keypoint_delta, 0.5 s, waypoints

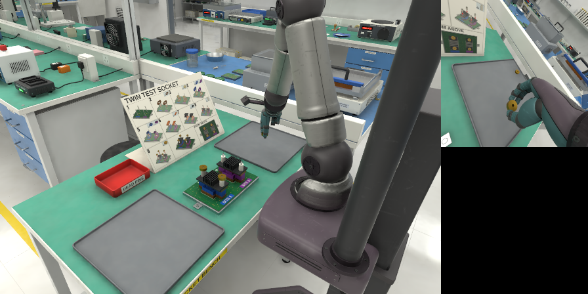R 184 564 1019, 0 100 0, 9 0 100, 18, tips 15 30 124, 24 63 125, 6 63 125, -10 43 56, -22 41 51. Base. Camera 680, 1 53 85, 100 -1 0

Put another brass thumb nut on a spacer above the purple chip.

R426480370512499515487499480t502518494i498490497m500493497r499500500l500500500 B500500500
